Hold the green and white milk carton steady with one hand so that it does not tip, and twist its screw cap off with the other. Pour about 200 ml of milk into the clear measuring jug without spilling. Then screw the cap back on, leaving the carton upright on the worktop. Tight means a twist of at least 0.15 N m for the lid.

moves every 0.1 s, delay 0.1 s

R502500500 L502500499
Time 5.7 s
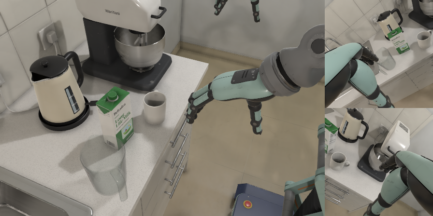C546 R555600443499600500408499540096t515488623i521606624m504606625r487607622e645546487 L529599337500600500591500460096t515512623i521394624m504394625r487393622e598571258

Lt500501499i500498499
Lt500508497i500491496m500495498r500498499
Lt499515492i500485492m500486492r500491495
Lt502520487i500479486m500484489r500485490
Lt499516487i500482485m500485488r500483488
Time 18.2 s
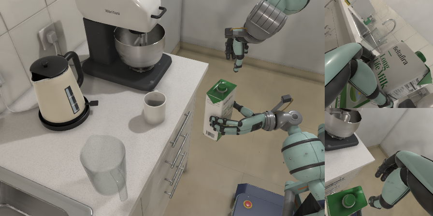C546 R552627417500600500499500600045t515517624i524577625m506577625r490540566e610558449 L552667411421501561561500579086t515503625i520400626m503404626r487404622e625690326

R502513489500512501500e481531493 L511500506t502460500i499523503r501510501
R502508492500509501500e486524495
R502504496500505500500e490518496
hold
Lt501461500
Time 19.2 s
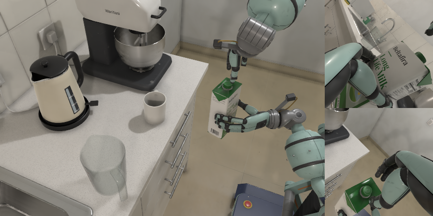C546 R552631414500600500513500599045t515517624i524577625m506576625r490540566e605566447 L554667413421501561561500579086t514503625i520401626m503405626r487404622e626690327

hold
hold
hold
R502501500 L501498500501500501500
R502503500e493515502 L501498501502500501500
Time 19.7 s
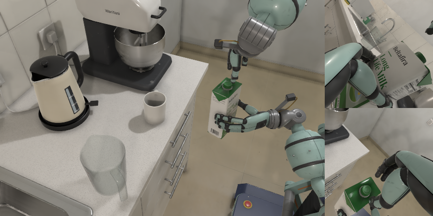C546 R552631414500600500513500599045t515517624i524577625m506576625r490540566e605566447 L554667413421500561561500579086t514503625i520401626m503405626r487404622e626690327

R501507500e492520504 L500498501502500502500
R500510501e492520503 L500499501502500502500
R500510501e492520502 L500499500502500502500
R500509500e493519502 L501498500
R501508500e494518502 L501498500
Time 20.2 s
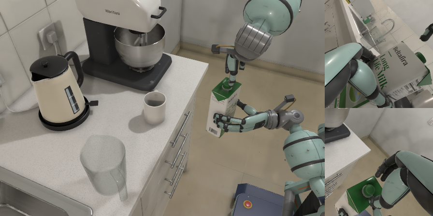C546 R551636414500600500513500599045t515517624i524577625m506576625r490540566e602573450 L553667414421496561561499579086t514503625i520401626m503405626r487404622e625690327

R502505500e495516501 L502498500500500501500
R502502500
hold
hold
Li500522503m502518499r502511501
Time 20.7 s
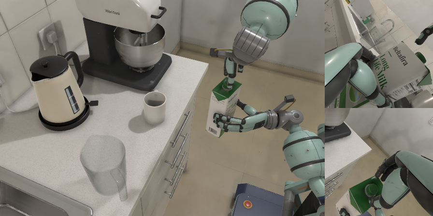C546 R551638415500600500513500599045t515517624i524577625m506576625r490540566e601576450 L554667414421496561561500579086t514503625i520401626m503405626r487404622e625690327

hold
hold
R503500499
R503501499e495514501
R502504499e494518501
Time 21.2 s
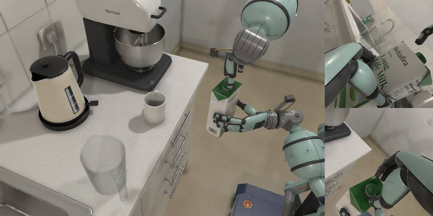C546 R551638415500600500513500599045t515517624i524577625m506577625r490540566e601577451 L554667414421496561561499579086t514504625i520401626m503405626r487404622e625690327

R502506499e495517501
R503506499
R503505499
R502504499
R502503499
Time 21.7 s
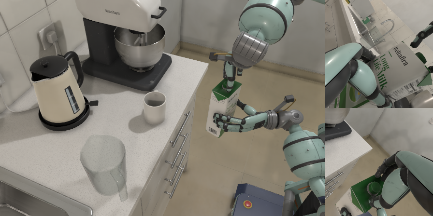C546 R551641415500600500513500599045t515517624i524577625m506576625r490540566e600581452 L554667414421496561561500579086t514504625i521401626m503405626r487404622e625689327

R503501499
hold
hold
R502499500t500501500i500499500m500499500
Rt500505500i500496500m500496500
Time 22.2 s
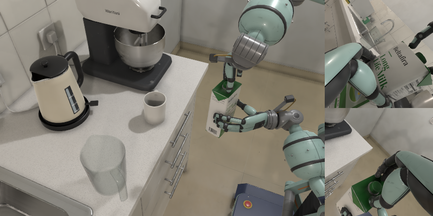C546 R551642415500600500513500599045t515517624i524577625m506576625r490540566e600581452 L554667414421496561561500579086t514504625i521401626m503405626r487404622e625689327

Ri500496500
Ri500496500m500496500
Rt500503500i500496500m500496500
Rt500503500i500496500m500496500
Ri500496500m500496500 Lt504460500i499521502m501517499r500511501
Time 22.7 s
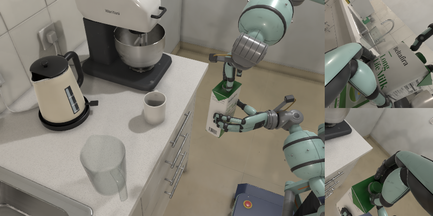C546 R551642415500600500513500599033t515523624i524570625m506570625r490540566e600581452 L554667414421496561561500579086t514504625i521401626m503405626r487404622e625689327

Rt500503500i500496500m500496500
Rt500503500i500496500m500496500
Rt500503500i500496500m500496500
Rt500499500i500496500m500496500
Ri500496500m500496500
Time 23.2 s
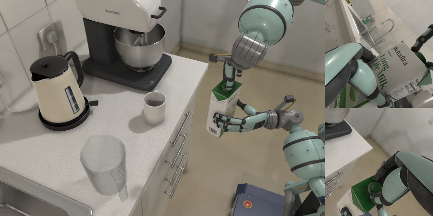C546 R551642415500600500513500599024t516525624i524564625m506564625r490540566e600581452 L554667414421496561561500579084t514503625i520403626m503405626r486405622e625689327

Ri500496500m500496500 Lt503460500i499518503
Ri500495500m500496500
Ri499500500m501500500
Rt500512498i499496499m500497499r500500499
Rt501523494i499492497m500492496r500500497
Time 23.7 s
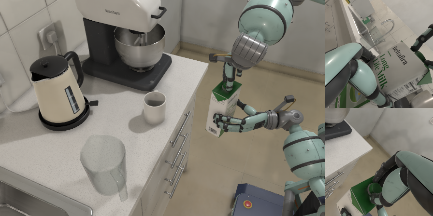C546 R551642415500600500513500599023t515524624i523562626m506561625r490540565e600581452 L554667414421496561561499579086t515503625i519400626m503405626r486405622e625689327

R502499499500495500500t502529491i498487495m499488494 L501498499500501500500
R502499499500490500500i498486495m499487494r500500497 L501498499500502500500t501460500i500522503r502510501
R503499499500484501500t502527491i497485495m499486494r500500497 L501498499500504500500
R503499499500478501500e502505513 L501498499501505500500
R503498499500471500500t500520495i498488496m500491497r500500497e503508519 L501497498501506501500
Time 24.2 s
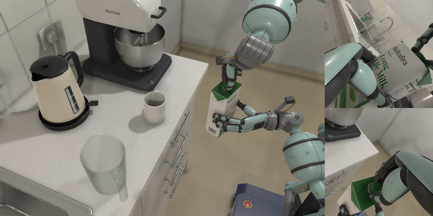C546 R551642415500600500490500599018t519527624i523562626m505558624r490540561e601580456 L553667414424495565565499576086t514503625i519400626m503405626r486404623e624689324

R502499499499465500500t497520494i499487495 L501498498500508501500
R502499500499458500500t493523492i499485494m500492496r500501497 L501498498500510500500
R502499499500452500500t490525491i498482494 L501498498500511500500
R502498499500449501500t490526490i497481493r500501498e519501540 L501498498500511501500
R502497499499448501500t494527490i496478492m501496499r500501499 L500497498499512501500
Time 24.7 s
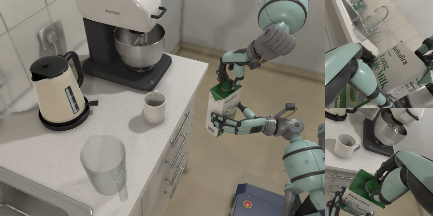C546 R551642415500600500416500554000t510540620i523556624m505551621r490542557e608579473 L553667413438495578578498562086t517503625i518399625m503405626r487405623e620688314

R503498498499448500500t503520493m500495498r500501499e523511543 L500497498499512501500
R503499498500449500500t506513495i499491497m500492497r500501499 L499498498499511501500t498460500i503522503r500508501
R503499499500453500500t505512495m499491496 L498499498499510501500
R503500499499457500500t505513494i499492497m500491496r500501500e516517525 L498499498499509500500
R503500498499460500500t504514494i498491497m500490496 L498498499499508499500
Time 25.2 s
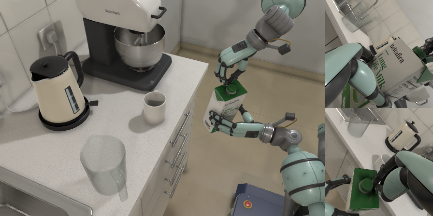C546 R551641415499600500403499476000t514545619i523551623m506551622r490543556e620584492 L553667413453494588588500547085t511503625i519401626m505405627r488404623e614683303

R504500498499468499500 L498498499499507499500t504460500i502519503r499508501
R504500498499483499500t500492505i501503502m499502502r500497510
Rt500495505i501500502m498499502
Rt500497503 Lt508460501m498517499r499508501
R503499499500500500500t500503501 L502497499500500500500
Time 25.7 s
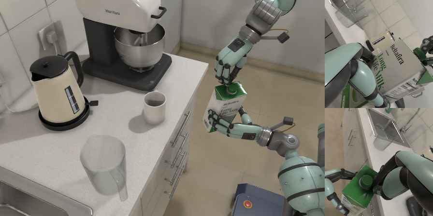C546 R550641416498600500414498448000t515540624i524552626m506551626r490540566e623586495 L553667412459494591591500541086t509503624i519401626m505404627r488403623e611681300

Rt501509497i499494498m500496498 Lt509460501i501520503
Rt502519493i498490496m499491495r500500497
Rt503524489i497487494m499488493
Rt503526487i496486493m498487492r500500497 Lt509459501r499507501
Rt503524488i495487494m500489493r500500498
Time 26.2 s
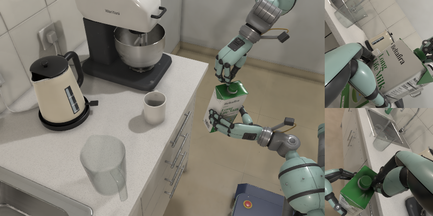C546 R550640416497600500415498448000t516548622i525550625m505546623r490540563e623586495 L554667412459493591591501541086t510504624i519401626m504405627r487404623e612681299

R504499498t501509495i497496497m501499498r500500499
R504496498500501499500t499486501i501512501m500517502r500500502 Lt509459501
R504493498500503499500t499469502i503524500m500528503r500500504
R504491498500507499500t498468503i503522501m500524503r500500504 L500499500
R503490497500513499500i501520499m500517501 L501499500499499499500
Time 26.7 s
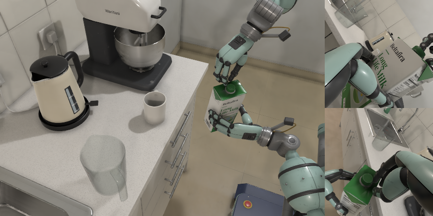C546 R550638416497600500412498452033t514524624i525572626m505570625r490540565e623585495 L553667412459494591591500541086t517503625i519400625m503405627r486405624e611681299

R503493497500518499500t500492500i499509499 L502499500499497499500
R504496497500523499500i498502499 L503498500499495499500
R504499498500527499500i499498500m501501500e489492485 L503498500498494499500t502461500i500521503r501506500
R504500498500528500500t501501501i499497500m501499500 L504497501498492498500
R503500497500529500500 L505498501498489498500t501461500
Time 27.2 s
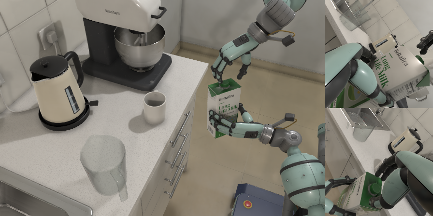C546 R551637415499600500400499493047t514516624i524578625m506577626r490540566e619579489 L553667412450498587587499550085t516502625i520400626m501404627r485404623e614684304

R503500497500529499500t501501500 L505498501498488498500
R504500498500529499500i500499500 L504498501497488498500
R504500498500529500500e485496477 L504497502497489498500t501461500m503518499r502508501
R504500497501529500500 L504497502498489498500
R503499497501528500500 L504498502498488498500
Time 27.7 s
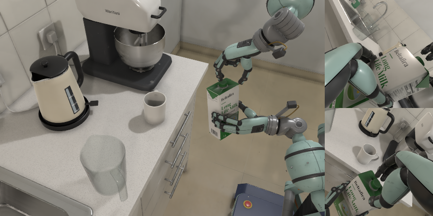C546 R552637414500600500411500546045t515517624i524577625m506576626r490540566e612574476 L554667413432504573573498568085t514502625i521400626m502404627r486403623e622688318

R503500497500527499500 L504498501497489498500
R503500498500525499500 L504498501498491498500
R504500498500521500500 L503498501499493498500
R503500498500515500500e493503487 L503498501499495499500
R503500498500509500500 L502498500499497500500
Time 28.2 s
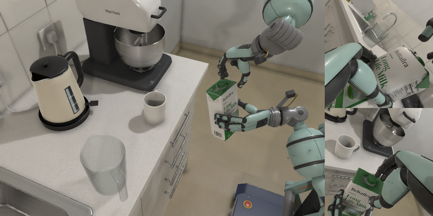C546 R553638414501600500438501579045t515517624i524577625m506576626r490540566e607575466 L554667413422509561562498579085t514502625i521400626m502404627r486403623e626690328

hold
hold
R502499500500500500500 L502497500
hold
R502499499
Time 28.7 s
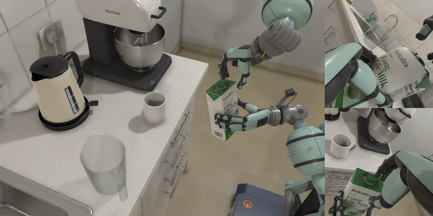C546 R553638414501600500441501581045t515517624i524577625m506576626r490540566e606574465 L554667413421510561561499579085t514502625i521400626m502404627r486403623e626690329

hold
L502498499500500501500
L502498499501500502500
L503499499502500503500e490499502
L504499499504500505500e486498499
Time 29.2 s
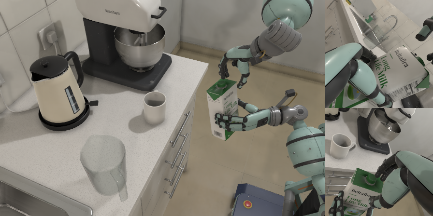C546 R553638414501600500441501581045t515517624i524577625m506576626r490540566e606574465 L555667413421507561561499579085t514502625i521400626m502404627r486403623e626690328

L504498498506500508500t502461500i498522503m503518499r501508501e481497498
R501500498 L503498498507500510500e480497498
R501502498 L503498498507500509500
R501504498501500501500 L503498498506500508500e484497501
R502505498 L503498499504500506500e482496502
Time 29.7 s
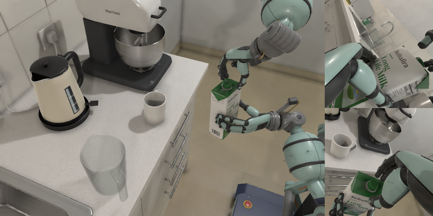C546 R552639413500600500441500581045t515517624i524577625m506576626r490540566e606575465 L556666412421488560561499579085t513502625i520400626m503404627r486403623e619689325

R502505498 L502498499503500504500e483496503
R502504498 L502498499502500503500
R502503499
hold
hold
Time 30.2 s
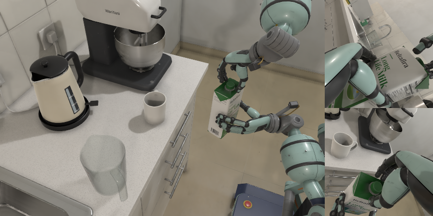C546 R552641413500600501441500581045t515517624i524577625m506576626r490540566e605576465 L556666412422483560561499579085t513502625i520400626m503404627r486403623e616688324

hold
R501500499t500503500i500496500m500496500
R501501499t500505500i500495500m500495500
Ri500495500m500495500
Rt500504500i500495500m500495500
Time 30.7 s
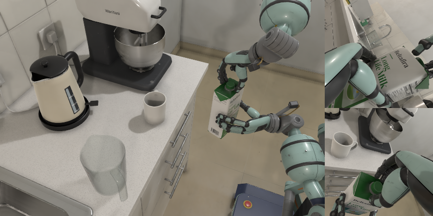C546 R552642413500600500441500581036t515521624i524572625m506572626r490540566e605576464 L556666412422483560561499579085t513502625i520400626m503404627r486403623e616688324

R502499498t500504500i500495500m500495500
Ri500495500m500494500
R502499499t500504500i500495500m500494500
Rt500504500i500495500m500494500
Rt500504500i500495500m500500499
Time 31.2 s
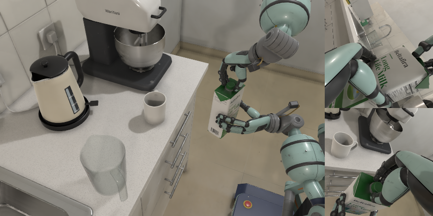C546 R552642413500600501441500581024t515526624i524564626m506565626r490540566e605576464 L556666412422483560561499579085t513502625i520400626m503404627r486403623e616688324

Rt500499500i500495500
Ri500494500
Rt500510497i499495498m500493498r500500499
Rt501520495i498492497m499489497r500500497
Rt501514497i499495497m500493498
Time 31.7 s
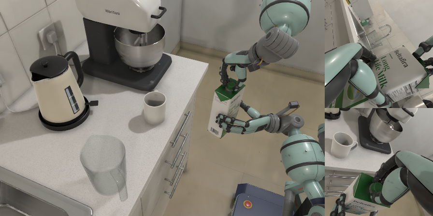C546 R552642413500600501441500581020t515528624i523560625m506564625r490540565e605576464 L556666412422482560561499579085t513502625i520400626m503404627r486403623e616688324

Rt501515496i499493497m500492497r500500497 Lt504461500i498523503r502507500
Rt501517495i499491497m500490496r500500497
Rt501519494
Rr500500497
R502499499500499500500
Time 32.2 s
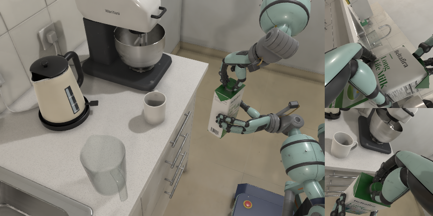C546 R552642413500600501441500581019t516529624i524560625m507564625r490540560e605577464 L556666412422482560561499579085t513502625i520400626m503404627r487403623e616688324

R502499499500495500500r500501497
R502499499500490500500
R503498499500487500500
R503498499500485500500t499519494m499489496r500501498
R502498499499484501500t498522493i498489496m499488495
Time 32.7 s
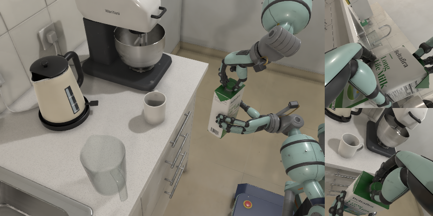C546 R552642413500600501427499568018t518528624i524561625m506563625r490542557e607576468 L556666412422482560561499579085t513502625i519400626m503404627r487403623e616688324

R502499498499483500500t498525491i498487495m500488494r500501499
R502499499500483500500t497526490m500487494r500501499
R502499499500484500500t495525490
R503499499500487500500e505504511
R503498499500490500500
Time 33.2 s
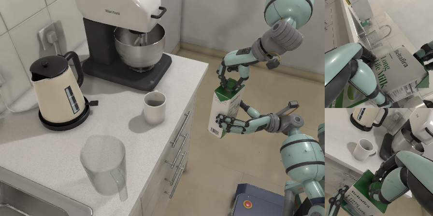C546 R552642413500600501411500545017t521530624i525560625m505562624r490543555e610577475 L556666412421483559560499580085t514502625i519400626m503404627r487403623e616688324

R502498498500494500500t492525491
hold
Rt491525491
hold
R503499499499499501500t490525490
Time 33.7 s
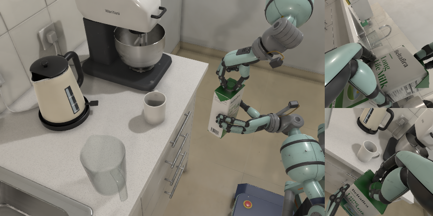C546 R552642413500600501409500541016t521530624i525560625m505562624r490543555e611577476 L556666412421483559560499580085t514502625i519400626m503404627r487403623e616688324

R503499499499495500500
R502499499500490500500
R502498499500487500500t489525490i497489496 Li499524503r500508501
R502498499500486500500
R503498499500485500500
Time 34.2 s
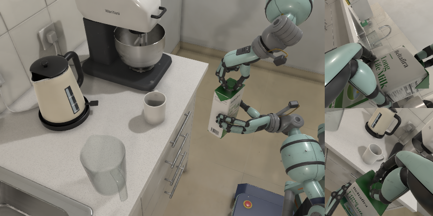C546 R552642413500600500403500525015t520531624i524559625m505562625r490543555e613578480 L556666412421482559560500580085t513502625i520400626m503404627r487403623e616688324

R503499499500485500500t488524490m501486493
R502499500500488500500
R502498499500492500500t487523490e503504507
R502498500500495500500t490521491i500496499m499483493
Rt495519493i500496499m498481492
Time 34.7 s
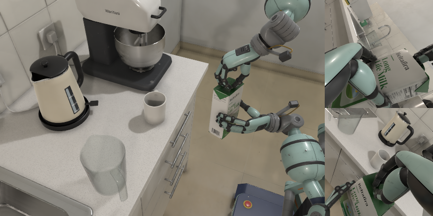C546 R552642412500600500400500506007t511535622i522550621m508565625r490543555e615579484 L556666413422483560561500579085t510503625i520402626m503405627r487403623e616688324

R503498500
Rt509515495i499496499m498486495 Lt510459501i498519502m500516498
R503498500i499497499
R502494499500501500500t507501500i500505502m499496499r500499503
R502489498t504483505i502518504m499509501r500499505 Lt512459501
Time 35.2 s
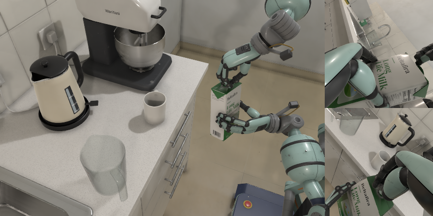C546 R552641412500600500400500506000t511547619i522548622m507557624r490543556e616578484 L556667413422483560561500579085t509504625i519403626m503405627r486403623e616688324

R502489497500502500500t504471505i503526504m500519501r500496507
R502492498500504500500t503472504i502520502m500519501r500498507
R502493499500510500500i500513500r500499506
R502493500500517500500
R503496500500524500500e489496481
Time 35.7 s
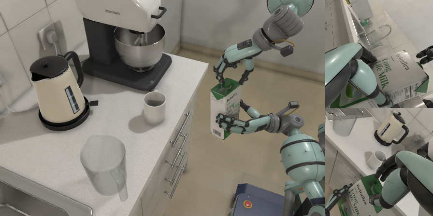C546 R552636412500600500402500521044t515517624i524575625m507576625r490540566e615575481 L556666412422483560561499579085t515503625i518402626m502405627r486404623e616688324

R503498499500529500500e486496475
R502499499501531500500
R503499500501531500500
R503500501500531500500
R502500500500531500500
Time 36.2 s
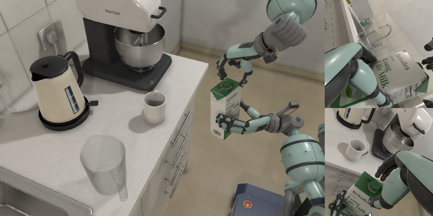C546 R553636413500600500429500571045t515516624i523576625m507577625r490540566e608573468 L556666412422483560561499579085t515503625i518402626m502405627r486404623e616688324

R503499500501531500500e489502475
R503499500501531500500e491499474 Lt504460500i501521502r501506500
R502499500500531500500e489509478
R503499500500531500500
R503499501500530500500
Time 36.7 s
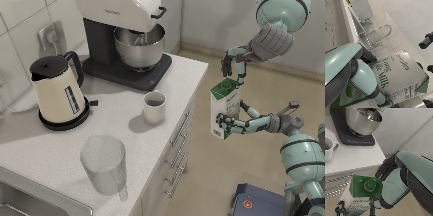C546 R553636413500600500481500598045t515516624i523576625m507577625r490540566e603574456 L556666412422483560561499579084t514503625i519403626m502405627r486404623e616688324

R502499500500527500500 Lt503460500i501519503r501508500
R502499500500520500500
R503500499500513500500
R503499499500506500500 Li500522502
R503499499
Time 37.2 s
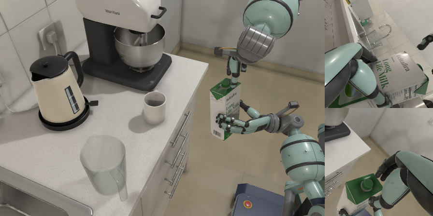C546 R553636414500600500514500599045t515516624i523576625m507577625r490540566e601577452 L556666412422483560561499579085t513503625i520402626m502405627r486404623e616688324

hold
hold
L501498499501500501500
L501498499502500502500
R502500499 L501499500504500504500
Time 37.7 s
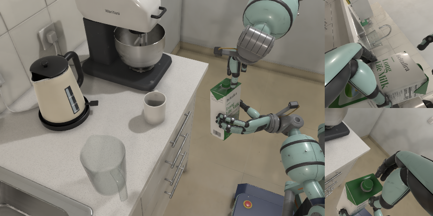C546 R553636414500600500513500599045t515516624i523576625m507577625r490540566e601577452 L556666412422481560561499579084t513503625i519403626m502405627r486404623e616688324

R501501500 L501499500506500506500
R501503500 L501499500507500506500e486497506
R501505499 L500499499506500506500
R500507499 L500499499504500505500
R501507499 L501498499503500503500e491498506
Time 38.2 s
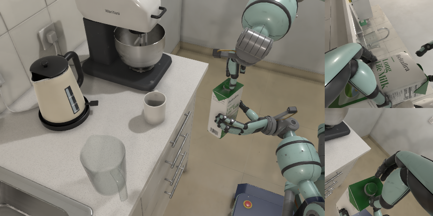C546 R552639414500600500513500599045t515516624i523576625m507577625r490540566e600579452 L556667412425467557561497579084t513503625i519403626m502405627r486404623e613687325

R502507499
R503505499
R503503499
R502502499
hold
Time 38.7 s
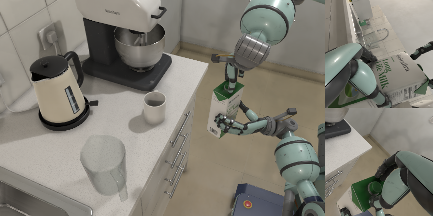C546 R552642414500600500513500599045t515516624i523576625m507577625r490540566e600580451 L556666412425466556561496579084t513503625i519403626m502405627r486404623e612687325

Li500519502m502517499r501509501
hold
hold
Rt500504500i500497500m500497500
Rt500507500i500494500m500493500
